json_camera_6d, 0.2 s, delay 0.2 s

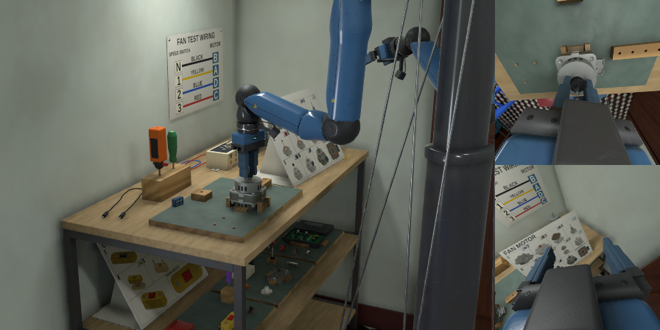R 423 -347 2232, -43 17 89, 88 -13 46, 94. L 2 20 1970, 0 96 29, 67 -21 71, 28. Base. Camera 713, 0 -96 -29
{"right": {"position": [0.423, -0.347, 2.232], "rotation": [-0.197, -0.976, 0.093, 0.880, -0.134, 0.456], "gripper": 0.094}, "left": {"position": [0.002, 0.020, 1.970], "rotation": [-0.744, -0.195, 0.639, 0.668, -0.213, 0.713], "gripper": 0.028}, "base": [0.000, 0.000, 0.000]}

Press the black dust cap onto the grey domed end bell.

{"right": {"position": [0.423, -0.347, 2.232], "rotation": [-0.196, -0.976, 0.092, 0.880, -0.134, 0.456], "gripper": 0.094}, "left": {"position": [0.002, 0.032, 1.974], "rotation": [-0.744, -0.197, 0.638, 0.668, -0.213, 0.713], "gripper": 0.000}, "base": [0.000, 0.000, 0.000]}
